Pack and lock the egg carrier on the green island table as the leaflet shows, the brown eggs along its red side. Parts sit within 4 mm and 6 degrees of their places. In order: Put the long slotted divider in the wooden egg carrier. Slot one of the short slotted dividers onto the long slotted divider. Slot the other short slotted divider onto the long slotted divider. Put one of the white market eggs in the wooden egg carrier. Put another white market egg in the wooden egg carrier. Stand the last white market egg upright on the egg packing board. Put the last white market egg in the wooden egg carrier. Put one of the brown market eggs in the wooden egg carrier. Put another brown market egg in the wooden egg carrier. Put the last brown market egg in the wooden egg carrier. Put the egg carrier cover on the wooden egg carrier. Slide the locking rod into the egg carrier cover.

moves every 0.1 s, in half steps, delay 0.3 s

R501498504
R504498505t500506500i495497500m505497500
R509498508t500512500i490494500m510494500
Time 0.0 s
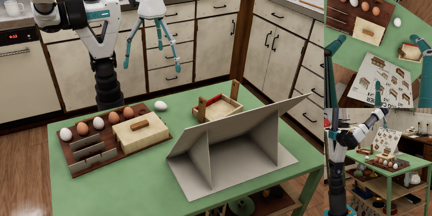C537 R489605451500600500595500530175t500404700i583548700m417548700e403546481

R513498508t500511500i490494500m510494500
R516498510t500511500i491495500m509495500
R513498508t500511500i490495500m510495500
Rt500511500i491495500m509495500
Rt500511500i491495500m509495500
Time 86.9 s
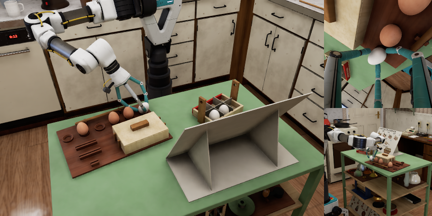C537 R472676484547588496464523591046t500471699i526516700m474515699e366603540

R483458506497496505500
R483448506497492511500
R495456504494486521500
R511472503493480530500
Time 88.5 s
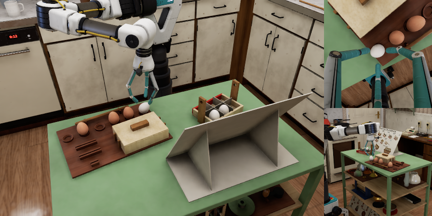C537 R475666484491600498422494563048t500469700i526515700m474515699e395582509

R522500503510474537500
R524502503510474537500
R523504501512474536500
R521506502513476534500
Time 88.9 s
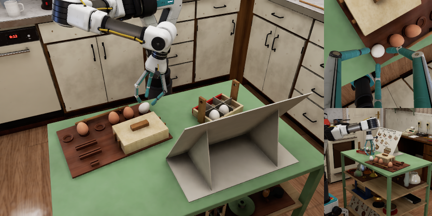C537 R478666484469595499416473548048t500469700i526515700m474515699e413576500

R518504503511480528500
R513502502509486520500
R508500504506492513500
hold
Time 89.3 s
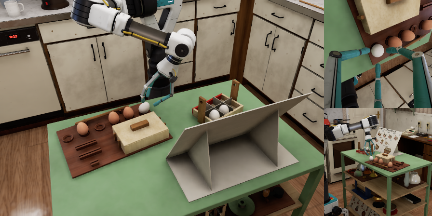C537 R480667484449586500419451532048t500469700i526515700m474515699e432574494

hold
hold
R503498503499500503500
R505502503498500507500
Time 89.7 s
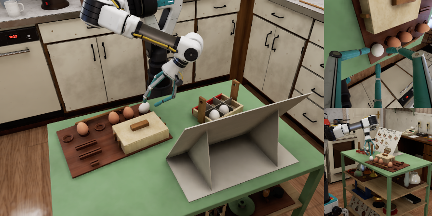C537 R481667484442582500421444526048t500469700i526515700m474515699e440575493

R504512505495498512500
R497522505496498514500
R487530504497498511500
R480530502
R478526503
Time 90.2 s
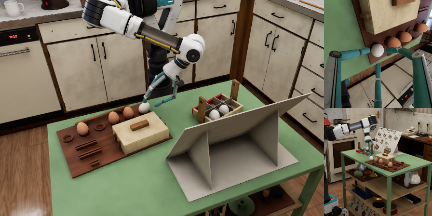C537 R481668484438579499424441526048t500469700i526515700m474515699e445576492

R482518504
R490510503
hold
hold
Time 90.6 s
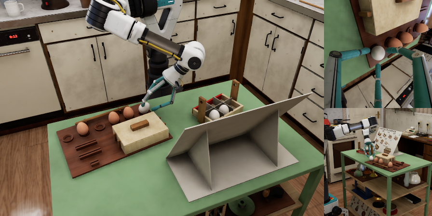C537 R477673484436576498426438526048t500469700i526515700m474515699e444579492

hold
Rt500504500i497498500m502499500
Rt500509500i492495500m507496500
Rt500513500i489493500m510494500
Rt500512500i489494500m510494500
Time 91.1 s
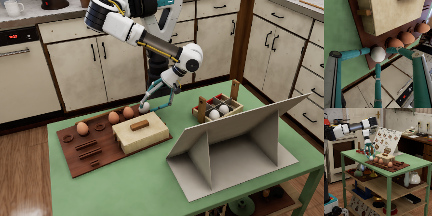C537 R477674484436576498426438526048t500470700i526515700m474515699e444579492

Rt500503499i495497498m503498499
Rt500508496i488492494m510494495
Rt500513494i481488492m517490493
Rt500511496i486491494m513493495
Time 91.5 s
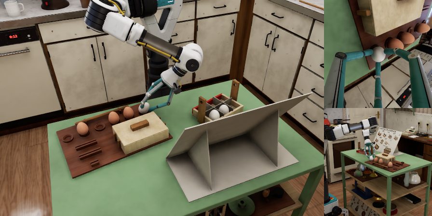C537 R477674484436576498426438526033t500479701i520513701m480512701e444579492

R501496502i486491495m512493496
R501486502
R503470503
R509446503497502499500
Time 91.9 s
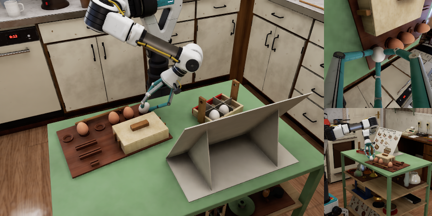C537 R477674484436576498426438526031t500479699i519512699m481512699e444579492

R522426503494506496500e499460509
R551422501489516491500
R580430500485524486500
R601444499481528481500
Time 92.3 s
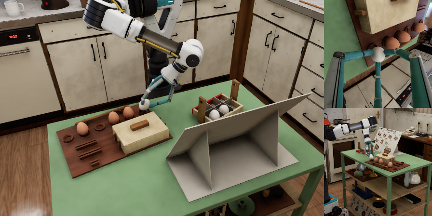C537 R478667484437577498425439528031t500479699i519512699m480511699e443575493

R609456501481530479500
R611464500481534479500i487490495m513493496
R611468500483534478500
R611470500483534478500e557488507
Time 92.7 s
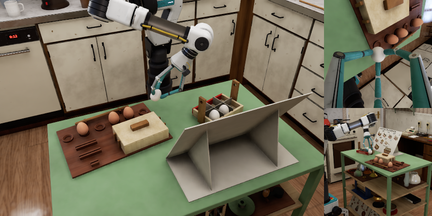C537 R495657484445583499425451545031t500479699i519512699m480511699e450570494

R611468500484534478500
R611466500484536478500
R611468500486536477500
R611470498487538479500
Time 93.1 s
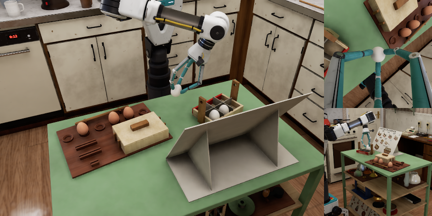C537 R513652483455589500431465563031t500479699i519512699m481512699e458569495

R611468498487538479500
R611468500489538478500
R611468500491538478500
R611474500493538479500
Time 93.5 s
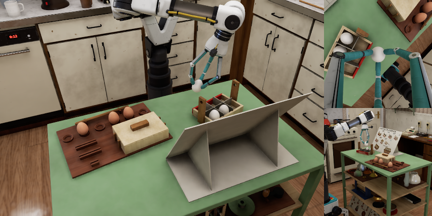C537 R536647483468595502446480582031t500479699i519512699m481512699e472567497

R607484499493536479500
R596520499494534481500
R578556500495528485500i486489495m513492495
R549584501497518490500
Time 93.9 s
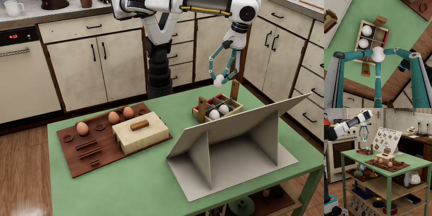C537 R554643482480598504463489592031t500479699i519512699m481512699e480568499

R524592503i486490495m512493496
R507574502i485490495m513493496e504536492
R501548504499500498500i486491495m512493496e501522496
R501522502
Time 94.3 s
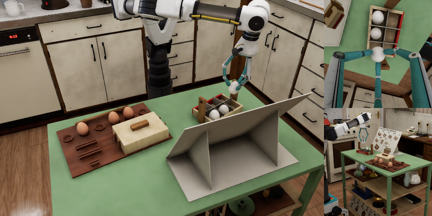C537 R568655482488599504477494597031t500479699i520511699m481511699e489576500

hold
hold
hold
R499498504
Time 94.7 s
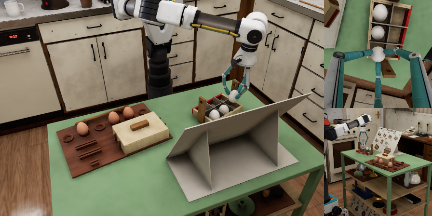C537 R568662482489599504477494597031t500479699i520511699m481511699e489578500

hold
hold
R501504502
R503514501
R503528501502500499500
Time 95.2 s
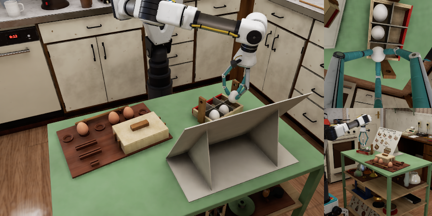C537 R568662482489599504477494597031t500479699i520511699m481511699e489578499

R503538501
R502538499
R502532499m511492496
R503524501
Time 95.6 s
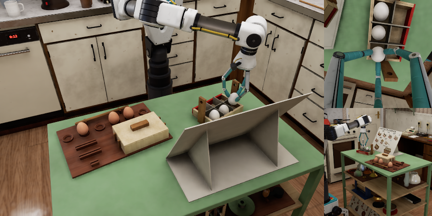C537 R568666482489599504477493597031t500479699i520511699m481511699e490580499

R503516501
R503508501
R501502502
hold
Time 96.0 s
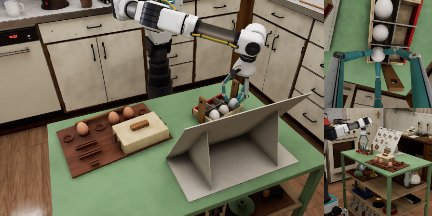C537 R569672482489599505477493597031t500479699i519511699m481511699e490584499

hold
Rt500505499i493495498m506496498
Rt500501500i500500501m501500500
Rt500499500i501500500m499500500
Rt500498500i501501500m499501500
Rt500498500i501501499m498501500
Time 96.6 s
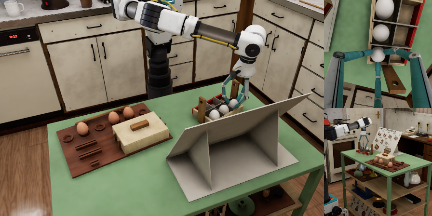C537 R569673481489599505477493597032t500478699i520512699m480511699e490585499

Rt500498500i502501500m498501500
Ri502501500
Rt500498500
R501492502
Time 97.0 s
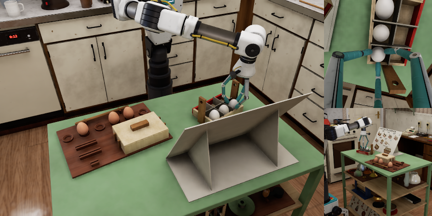C537 R569673481489599505477493597036t500476699i522513700m479513699e490584499

R501482502
R501458502t500499500m499500500
R501432504
R495404504
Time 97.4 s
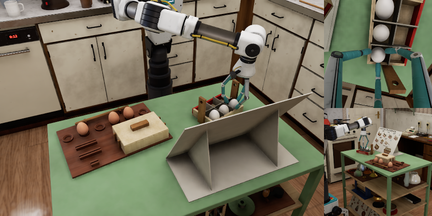C537 R569672481489599505477493597040t500473699i523514700m477513699e490584499

R482388504
R456390501499496496500
R423412502496494495500
R396444502496492493500
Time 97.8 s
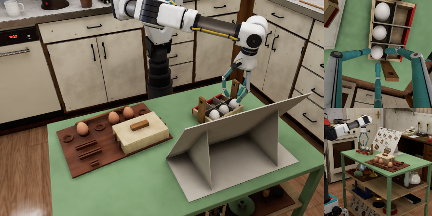C537 R569662481490599505477493597041t500473699i523514700m476513699e490579499

R379478501495492491500e359472478
R372500501495490491500e350484483
R370512502495490491500
R372512501495490491500
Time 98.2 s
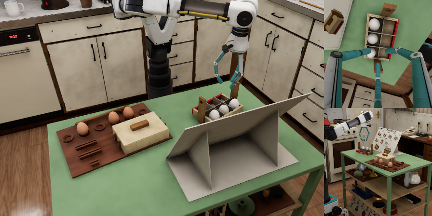C537 R557646481493600502474496596042t500473699i523514700m476513699e474569497

R371516504495490491500
R372518501493490492500
R372518501493490492500
R370516502494490494500e358530535
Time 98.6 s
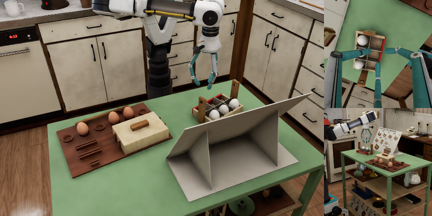C537 R534647480499600498468502595042t500473699i523514700m476513699e447567495

R370516502494490494500e359536545
R372516501494490494500e356540557
R372518501493490492500
R372518501493490492500
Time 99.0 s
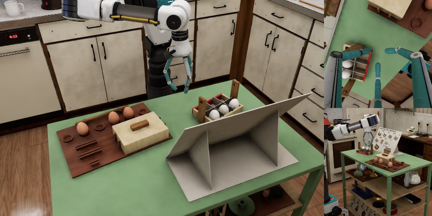C537 R511651480505600494463508592042t500473699i523514700m476513699e420572499

R370518502493490492500
R370518502492490494500
R370516502492490494500
R380520501492492494500
